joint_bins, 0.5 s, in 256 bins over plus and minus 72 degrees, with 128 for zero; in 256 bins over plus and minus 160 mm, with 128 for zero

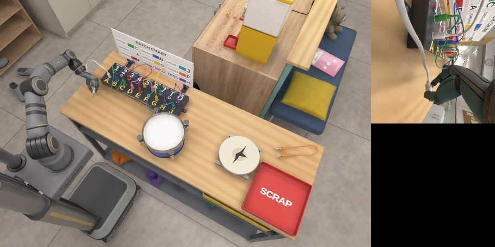R joints -45 64 -27 61 -17 93 74, 468 120 58, -57 -33 -75, 50 -86 0, 3, tips 13 27 104, 13 49 105, 6 38 52. Torso joints 580. Base. Camera 13 -741 1259, 39 22 -89, 49 -87 0

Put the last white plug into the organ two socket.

114 84 121 164 113 101 125 2 128 128 128 128 128 128 128 128 128 128 128 128 128
